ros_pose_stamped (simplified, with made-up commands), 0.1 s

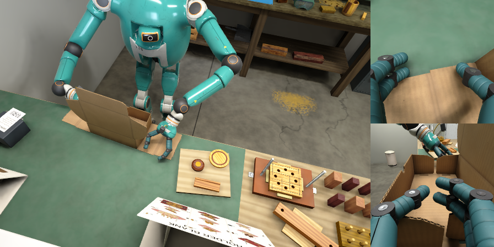R 536 -103 82, 19 97 -13, 98 -18 6, 6, tips 0 -12 145, 12 13 147, -12 8 145. L 674 172 26, 68 -36 -63, -41 -91 7, 66, tips 0 43 146, 12 -41 147, -12 -40 147. Base. Camera 1192 344 962, -60 -6 -80, -18 98 7
right_pose: {position: {x: 0.5362, y: -0.1025, z: 0.0816}, orientation: {x: -0.565, y: -0.496, z: -0.522, w: 0.403}}
right_gripper: {position: 0.0057}
right_thumb: {thumb_x: 0.0000, thumb_y: -0.0123, thumb_z: 0.1447}
right_index: {index_x: 0.0115, index_y: 0.0128, index_z: 0.1467}
right_middle: {middle_x: -0.0115, middle_y: 0.0081, middle_z: 0.1451}
left_pose: {position: {x: 0.6736, y: 0.1717, z: 0.0260}, orientation: {x: 0.887, y: -0.175, z: 0.410, w: 0.123}}
left_gripper: {position: 0.0662}
left_thumb: {thumb_x: 0.0000, thumb_y: 0.0426, thumb_z: 0.1455}
left_index: {index_x: 0.0115, index_y: -0.0414, index_z: 0.1467}
left_middle: {middle_x: -0.0115, middle_y: -0.0401, middle_z: 0.1466}
base: {forward: 0.0000, left: 0.0000, turn_left: 0.000}

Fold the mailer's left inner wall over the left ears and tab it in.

right_pose: {position: {x: 0.5366, y: -0.1034, z: 0.0685}, orientation: {x: -0.565, y: -0.495, z: -0.524, w: 0.402}}
right_gripper: {position: 0.0102}
right_thumb: {thumb_x: 0.0000, thumb_y: -0.0136, thumb_z: 0.1452}
right_index: {index_x: 0.0115, index_y: 0.0135, index_z: 0.1464}
right_middle: {middle_x: -0.0115, middle_y: 0.0124, middle_z: 0.1462}
left_pose: {position: {x: 0.6601, y: 0.1751, z: 0.0229}, orientation: {x: 0.891, y: -0.163, z: 0.406, w: 0.118}}
left_gripper: {position: 0.0702}
left_thumb: {thumb_x: 0.0000, thumb_y: 0.0443, thumb_z: 0.1455}
left_index: {index_x: 0.0115, index_y: -0.0434, index_z: 0.1467}
left_middle: {middle_x: -0.0115, middle_y: -0.0432, middle_z: 0.1467}
base: {forward: -0.0001, left: -0.0001, turn_left: 0.000}
